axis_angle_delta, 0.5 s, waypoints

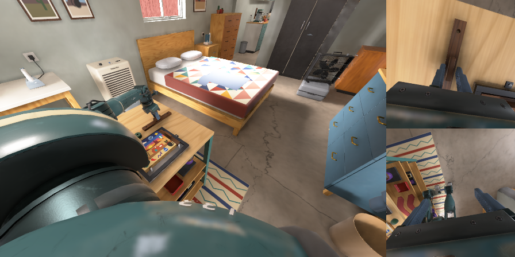R 356 -216 319, 0 0 -100, 0 -100 0, 110. L 451 659 42, 24 0 -97, 0 -100 0, 26. Base. Head 39 44. Camera 93 52 572, 56 46 -69, 64 -77 0

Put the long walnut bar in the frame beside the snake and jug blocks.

right position: 0.0 0.0 0.0
left position: 0.0 0.0 0.0; rotation: 0.73 -0.03 -0.68 0.3; gripper: 0.0
base: 0.0 0.1 0.0
